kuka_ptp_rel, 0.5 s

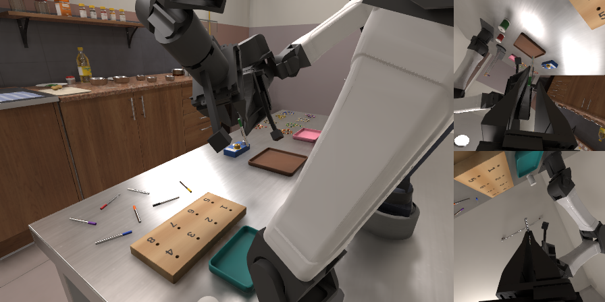R joints 44 6 119 -7 33 -7, 260 88 161, -24 94 -25, -94 -16 29, 4. L joints 17 -18 114 59 42 -34, 259 124 192, 6 -80 -60, 90 30 -32, 30. Camera 21 492 310, 53 -76 -38, -82 -58 0

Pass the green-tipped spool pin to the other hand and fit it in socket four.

R: GRIP(0.0)
L: PTP_REL {A1 2.87, A2 0.11, A3 1.82, A4 -5.18, A5 0.63, A6 4.08}
